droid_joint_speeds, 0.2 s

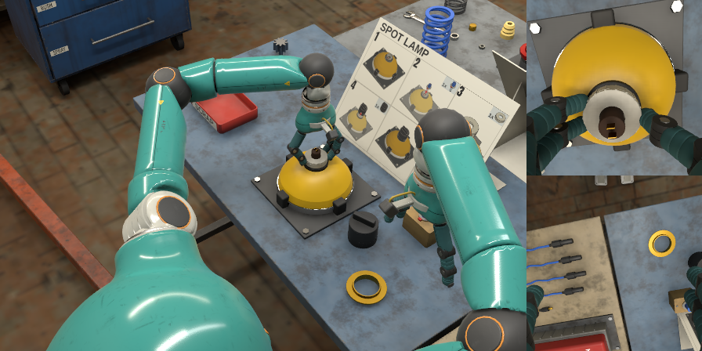R joints 152 49 -87 89 128 -97 -17, 439 -21 320, 0 0 -100, 0 100 0, 126, tips 0 -75 146, 12 74 147, -12 74 147. L joints 84 94 -51 97 -81 92 -157, 495 425 113, 1 -1 -100, -100 5 -1, 43, tips 0 30 145, 12 -30 146, -12 -30 146. Torso joints 387. Base. Camera -66 -562 1193, 28 65 -71, 90 -43 -3

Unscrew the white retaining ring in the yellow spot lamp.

[-0.01, 0.00, 0.00, 0.01, 0.00, 0.01, 0.00, 0.00, 0.000, 0.000, 0.000, 0.000, 0.000, 0.000, 0.000, 0.000, 0.000, 0.25, 0.02, -0.31, -0.01, 0.07, -0.06, 1.96, 0.78, 0.000, 0.000, 0.000, 0.000, 0.000, 0.000, 0.000, 0.000, 0.000, 0.002, 0.000, 0.000, 0.00]
